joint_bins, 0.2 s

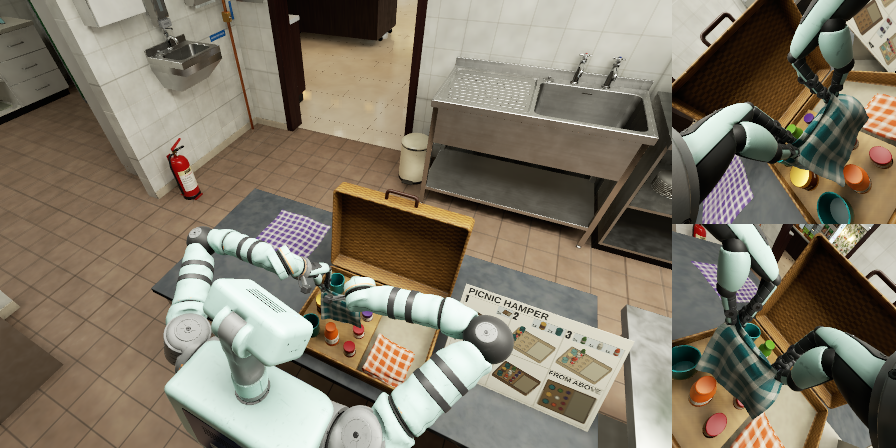R joints 113 61 -86 131 89 -74 112, 417 -37 1059, -3 15 -99, 96 29 1, 0, tips 8 37 102, 18 41 105, 4 52 103. L joints 87 58 -58 132 95 -96 109, 417 53 1061, -3 -15 -99, -95 30 -1, 0, tips 13 -32 106, 19 -43 106, 3 -44 105. Torso joints 238. Base. Camera -111 -305 1944, 62 36 -70, 46 -89 -5

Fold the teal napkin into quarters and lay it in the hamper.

128 128 128 128 128 128 128 0 128 128 128 128 128 128 128 128 128 128 128 128 128 128 128 128 0 128 128 128 128 128 128 128 128 128 128 128 86 128
